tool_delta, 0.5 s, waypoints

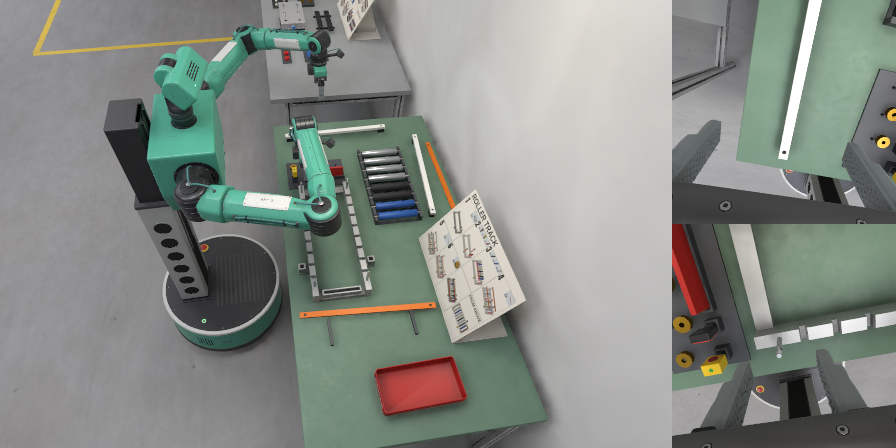R -76 1174 1139, 0 100 -1, 14 -1 -99, 57. L -37 1106 1550, 0 100 0, 18 0 -98, 110. Base. Camera 1350, 2 80 61, 100 -3 0

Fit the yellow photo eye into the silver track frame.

R464385559500500502489 L500500500500500500500 B500500500
